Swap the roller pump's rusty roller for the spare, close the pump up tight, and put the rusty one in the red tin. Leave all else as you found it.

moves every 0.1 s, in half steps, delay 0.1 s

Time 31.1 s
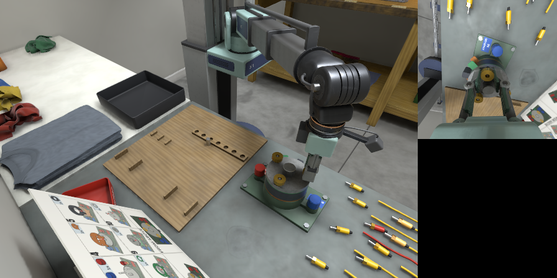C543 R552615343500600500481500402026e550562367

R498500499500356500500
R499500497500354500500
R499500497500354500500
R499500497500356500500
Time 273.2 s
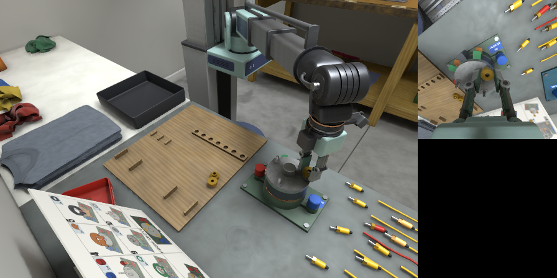C543 R552615343500600500526500403027e550562367

R500502500500646500500
R500502500500644500500
R500502500500644500500
R500502500500636500510
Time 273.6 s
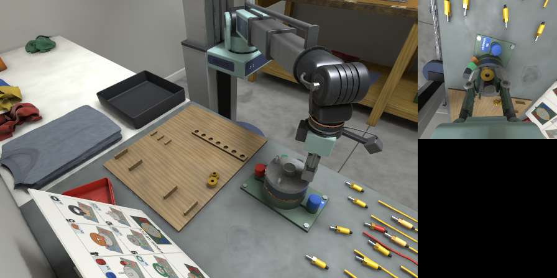C543 R552615343500600500445500416027e550562367

R500502500500598500508
R500502500500554500500
hold
hold
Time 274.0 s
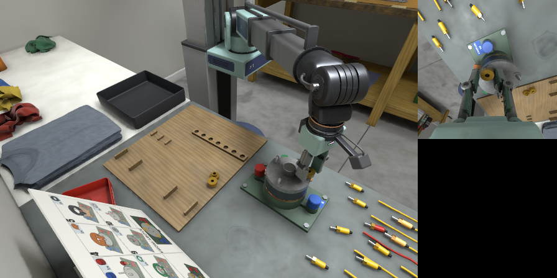C543 R552615343500600500410500455035e550562367

R500492500
R500484500500492500500
R500482500500454500500
R500490500500410500500
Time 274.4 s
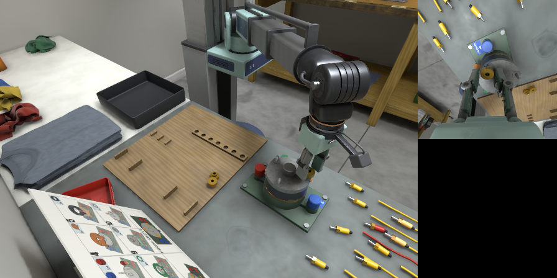C543 R552613343500600500411500454035e550561367

R500496500500376500500
R500500500500362500500
R500500500500358500500
R500500500500356500500
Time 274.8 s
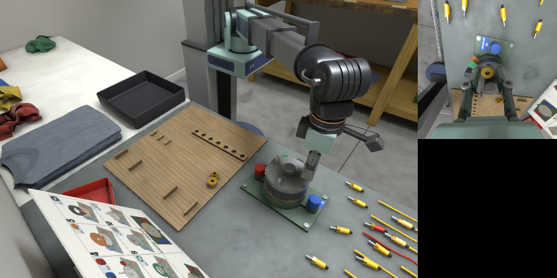C543 R552613343500600500460500408035e550560367

R500500500500356500500
R500500500500356500500
R500500500502356501500
R500500500502356501500
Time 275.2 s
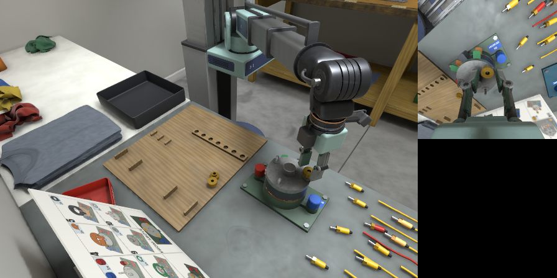C543 R552613343500600500540500409035e550560367

R500500500500356500500
R500500500501356498500
R500500500501356498500
R500500500500358500500
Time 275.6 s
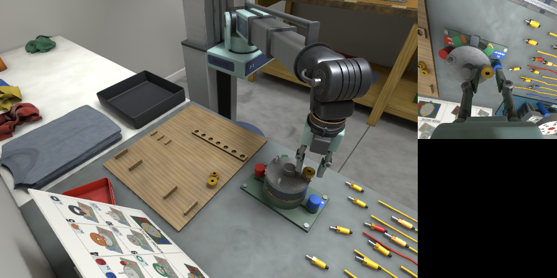C543 R552613343500600500595500468035e550560367

R500502500500358500500
R500504500500358500500
R500504500500356500500
R500506500500356500500
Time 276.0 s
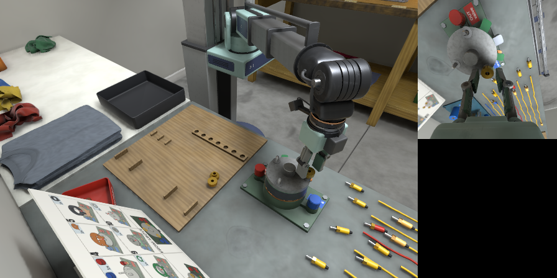C543 R552613343500600500582500557035e550560367

R500506500500356500500
R500506500500356500500
R500506500500356500500
R500504500500364500500
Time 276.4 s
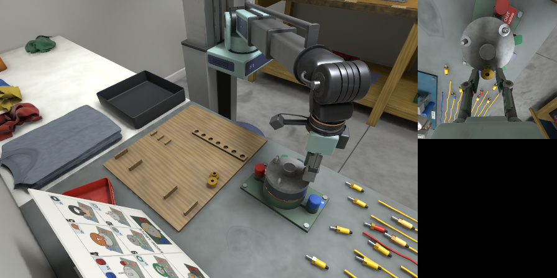C543 R552614343500600500524500597035e550561367

R500504500500402500500
hold
hold
R500500500500496500483
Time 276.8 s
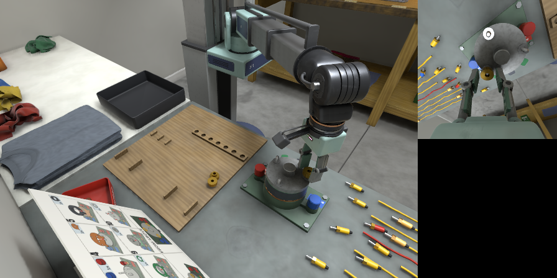C543 R552614343500600500472500596035e550562367

hold
hold
hold
hold
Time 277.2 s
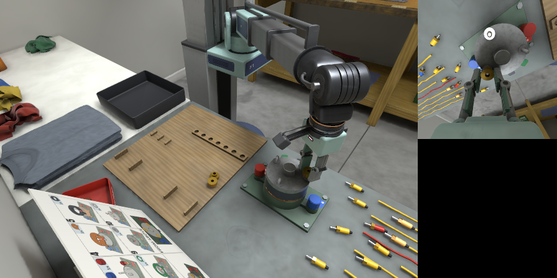C543 R552614343500600500471500596027e550562367

hold
R500500500500546500500
R500500500500592500500
R500500500500628500500
R500500500500640500500
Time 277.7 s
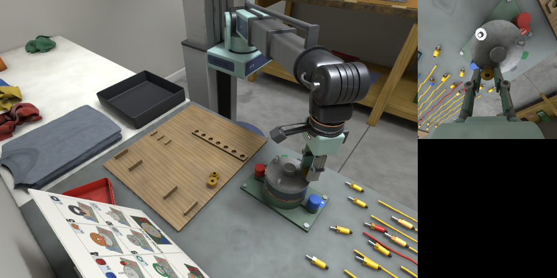C543 R552614343500600500501500600027e550562367

R500500500500642500500
R500500500500644500500
R500500500500644500500
R500500500500644500500
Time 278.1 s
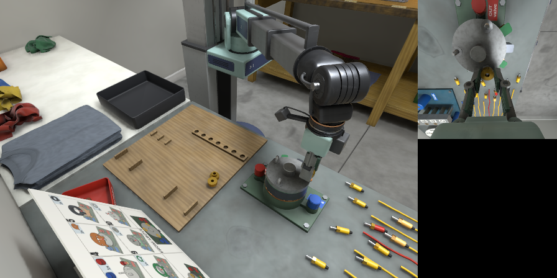C543 R552614343500600500573500568027e550562367

R500500500500644500500
R500500500500644500500
R500500500499644502500
R500500500499644502500
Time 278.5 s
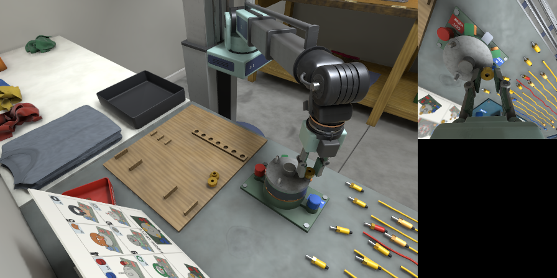C543 R552615343500600500600500492027e550562367

R500500500500644500500
R500500500500644500500
R500500500500642500500
R500500500502642501500
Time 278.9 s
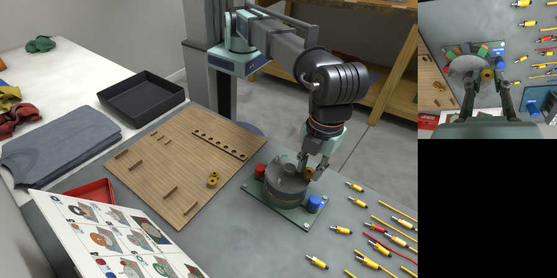C543 R552615343500600500561500421027e550562367

R500500500502644501500
R500500500500644500500
R500500500500644500500
R500500500502644501500
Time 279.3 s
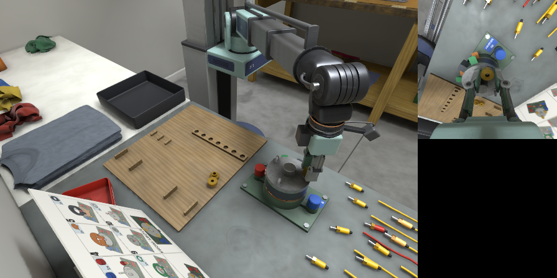C543 R552615343500600500483500401027e550562367

R500500500502644501500
R500500500502636501510
R500500500500598500508
hold
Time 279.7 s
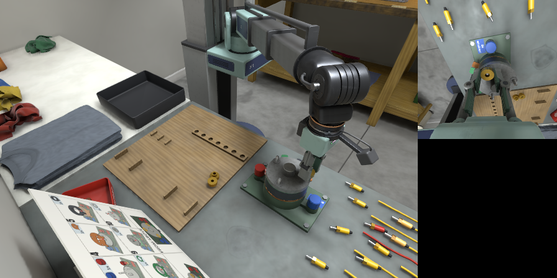C543 R552615343500600500417500444027e550562367

hold
R500498500
R500492500
R500486500500492500500
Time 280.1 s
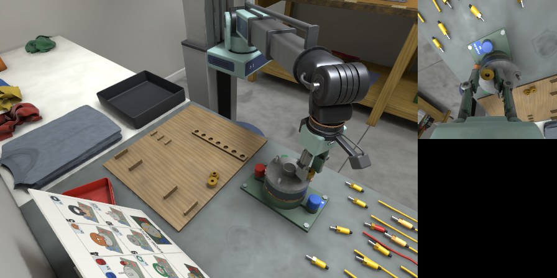C543 R552615343500600500410500456035e550562367

R500486500500454500500
R500490500500410500500
R500496500500376500500
R500498500500362500500
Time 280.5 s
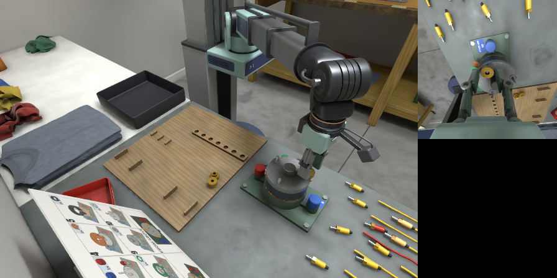C543 R552613343500600500427500431035e550560367

R500500500500358500500
R500500500500356500500
R500500500500356500500
R500500500500356500500
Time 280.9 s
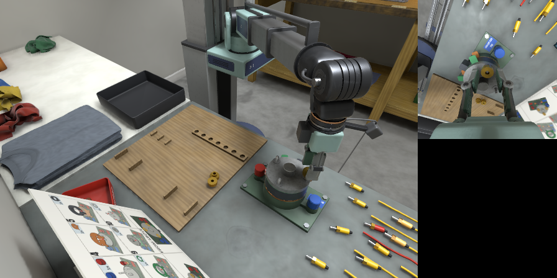C543 R552612343500600500501500400035e550560367

R500500500502358501500
R500500500502358501500
R500500500500358500500
R500500500501356498500
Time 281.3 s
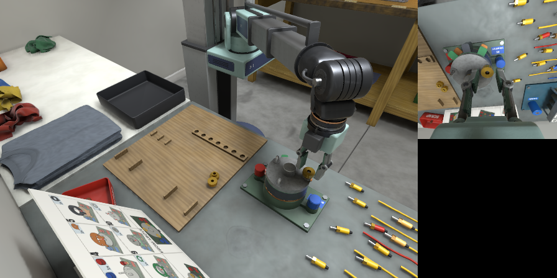C543 R552612343499600500574501432035e551560367

R500500500501356498500
R500500500500356500500
R500502500500356500500
R500504500500356500500
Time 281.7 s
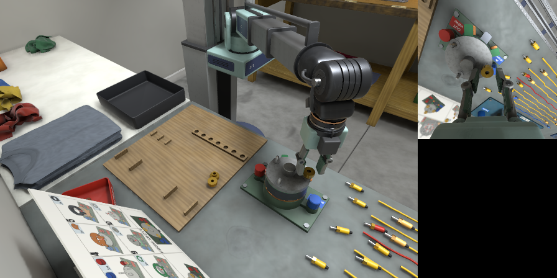C543 R552613343500600500598500519035e550560367

R500506500500356500500
R500506500500358500500
R500506500500358500500
R500506500500358500500
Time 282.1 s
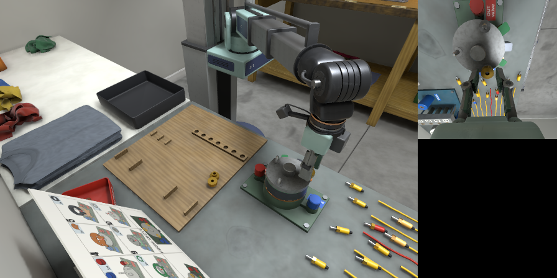C543 R552613343500600500553500585035e550561367

R500506500500356500500
R500506500500364500500
R500504500500402500500
R500502500500446500500
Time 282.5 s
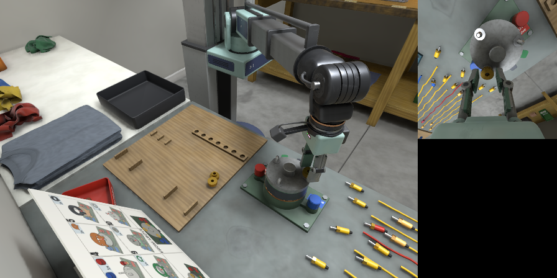C543 R552614343500600500485500599035e550561367

hold
hold
hold
R500500500500500500483
hold
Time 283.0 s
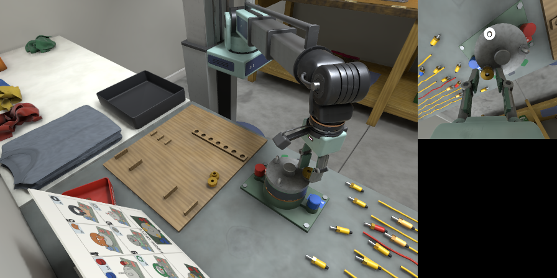C543 R552614343500600500471500596035e550562367

hold
hold
hold
hold
R500500500500546500500
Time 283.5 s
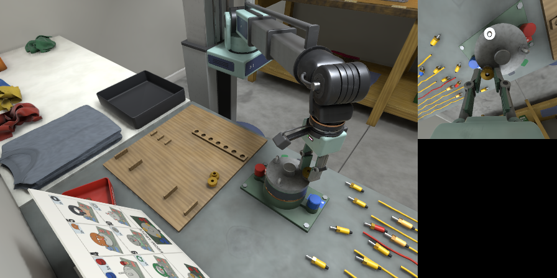C543 R552614343500600500471500596027e550562367

R500500500500592500500
R500502500500630500500
R500502500500640500500
R500502500500644500500
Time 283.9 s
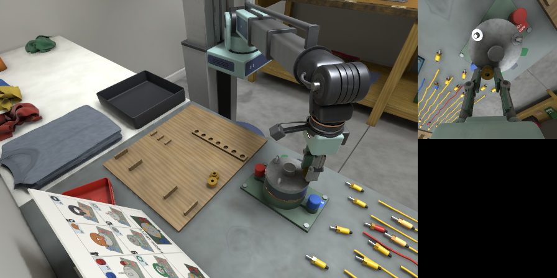C543 R552614343500600500520500598027e550562367

R500502500500644500500
R500502500500644500500
R500502500500644500500
R500502500500644500500
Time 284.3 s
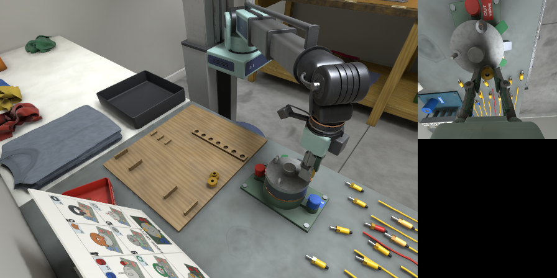C543 R552614343500600500580500560027e550562367

R500502500500644500500
R500502500500642500500
R500502500500642500500
R500502500499644502500
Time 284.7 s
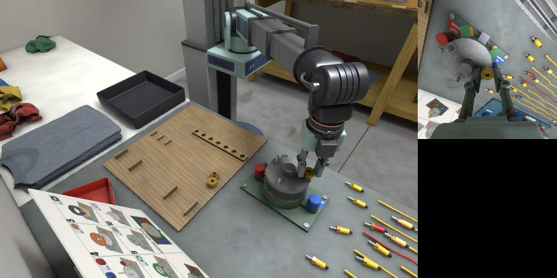C543 R552615343500600500598500481027e550562367

R500502500501644503500
R500502500502644501500
R500502500500644500500
R500502500500644500500
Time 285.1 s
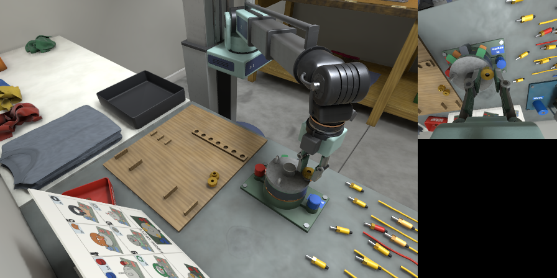C543 R552615343500600500553500415027e550562367

R500502500500644500500
R500502500500644500500
R500502500500644500500
R500502500500644500500
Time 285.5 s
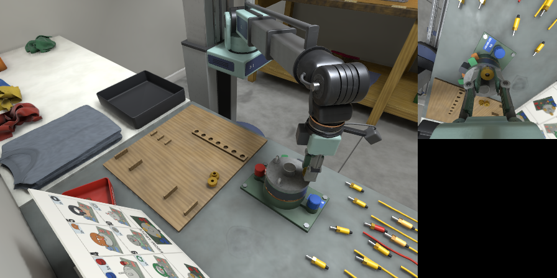C543 R552615343500600500473500404027e550562367

R500502500500636500510
R500502500500598500508
hold
hold
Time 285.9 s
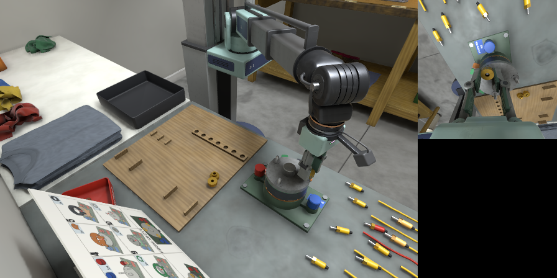C543 R552615343500600500414500449029e550562367

R500498500
R500490500
R500484500500492500500
R500484500500454500500
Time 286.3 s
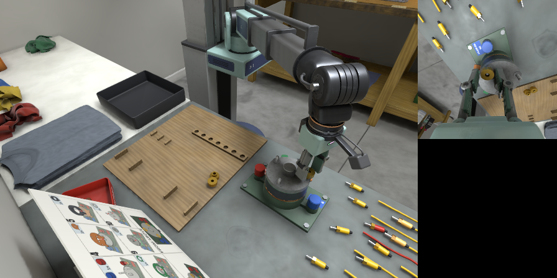C543 R552615343500600500410500456035e550562367

R500490500500410500500
R500496500500376500500
R500500500500362500500
R500500500500358500500
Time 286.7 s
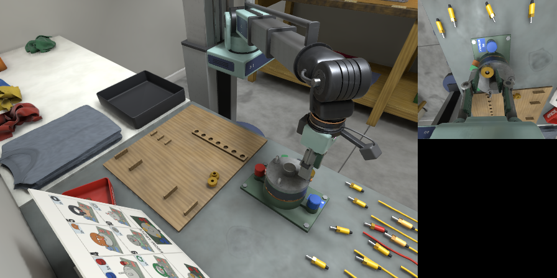C543 R552613343500600500442500418035e550560367

R500500500500356500500
R500500500500356500500
R500500500500356500500
R500500500500358500500
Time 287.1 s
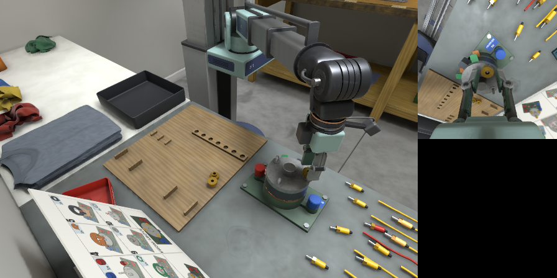C543 R552613343500600500511500401035e550560367

R500500500502358501500
R500500500502356501500
R500500500500356500500
R500500500501356498500
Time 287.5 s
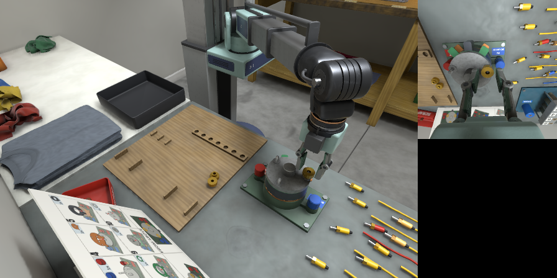C543 R552613343500600500580501440035e550560367

R500500500501358498500
R500502500500356500500
R500504500500356500500
R500506500500356500500
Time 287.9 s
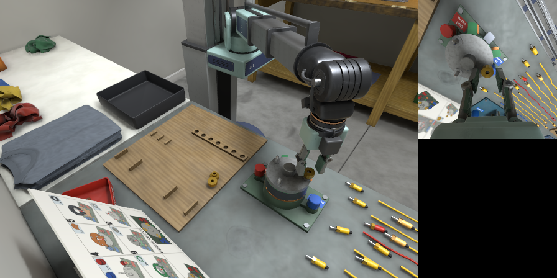C543 R552613343500600500598500519035e550560367

R500506500500358500500
R500506500500358500500
R500504500500356500500
R500506500500356500500
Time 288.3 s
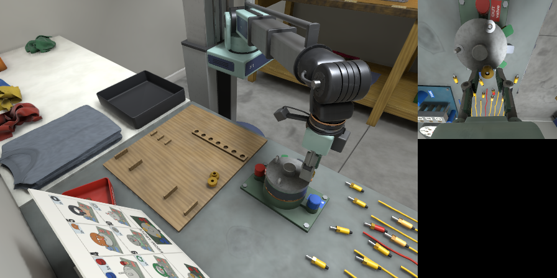C543 R552614343500600500544500590035e550561367

R500506500500364500500
R500506500500402500500
hold
hold
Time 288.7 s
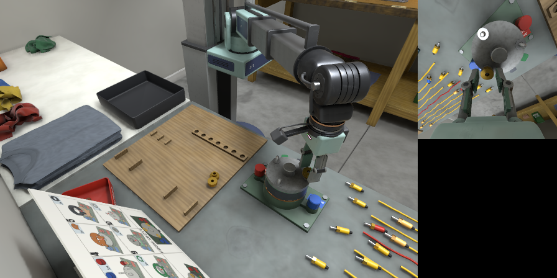C543 R552614343500600500479500598035e550562367

hold
hold
R500502500500500500483
hold
hold
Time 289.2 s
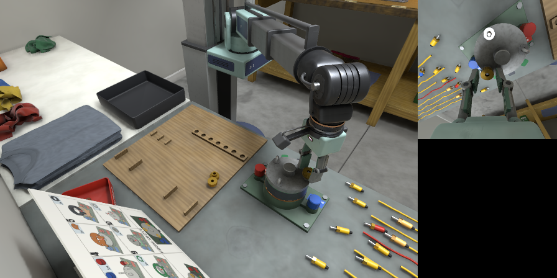C543 R552615343500600500471500596035e550562367

R500500500
hold
hold
R500500500500546500500
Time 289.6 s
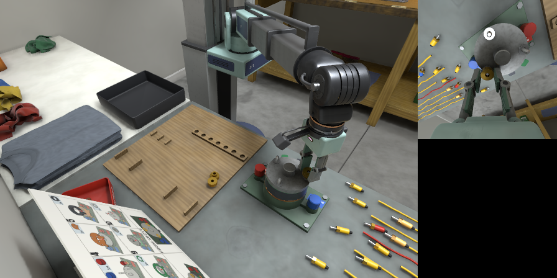C543 R552615343500600500471500596027e550562367

R500500500500592500500
R500500500500628500500
R500500500500640500500
R500500500500642500500
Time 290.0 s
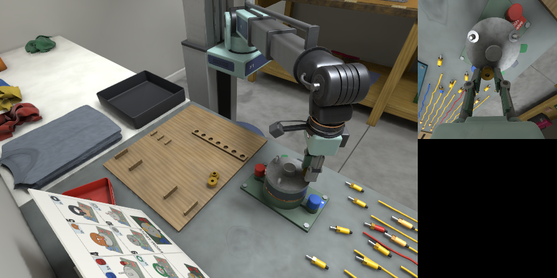C543 R552615343500600500521500598027e550562367

R500500500500644500500
R500500500500644500500
R500500500500644500500
R500500500500642500500
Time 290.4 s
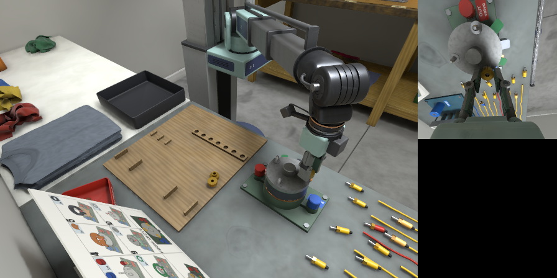C543 R552615343500600500586500551027e550562367

R500500500499642502500
R500500500499644502500
R500500500499644502500
R500500500499644502500
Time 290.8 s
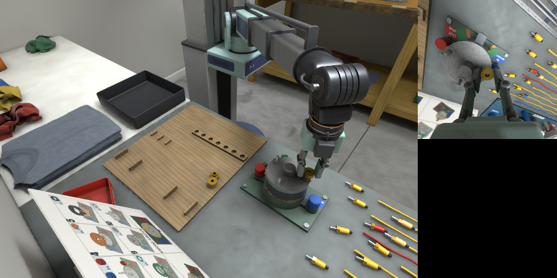C543 R552615343500600500596500471027e550562367

R500500500500644500500
R500500500500644500500
R500500500500644500500
R500500500500642500500
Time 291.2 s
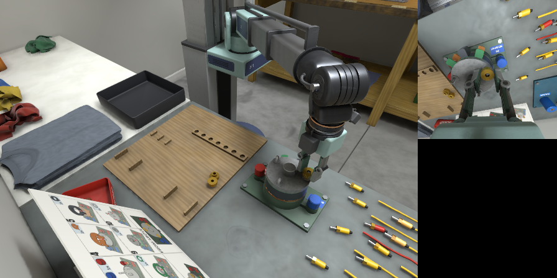C543 R552615343500600500534500406027e550562367

R500500500500642500500
R500500500500644500500
R500500500500644500500
R500500500500644500500
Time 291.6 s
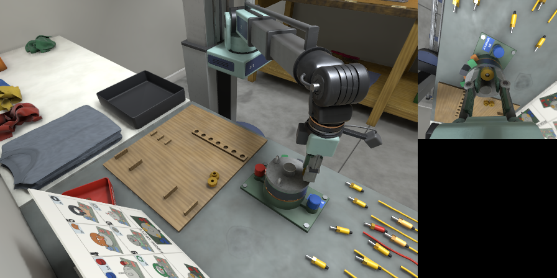C543 R552615343500600500464500407027e550562367

R500500500500636500510
R500500500500598500508
hold
hold
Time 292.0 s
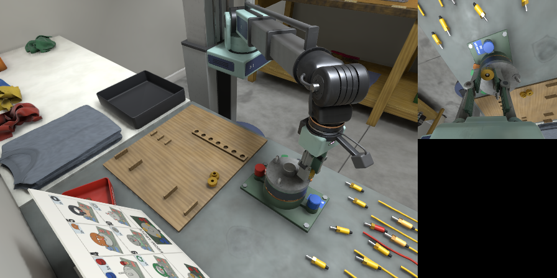C543 R552615343500600500412500452032e550562367

R500498500500504500500
R500490500
R500482500500492500500
R500484500500454500500
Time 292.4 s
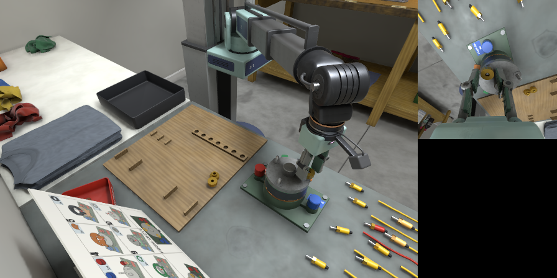C543 R552614343500600500410500456035e550562367

R500490500500410500500
R500496500500376500500
R500498500500362500500
R500500500500358500500
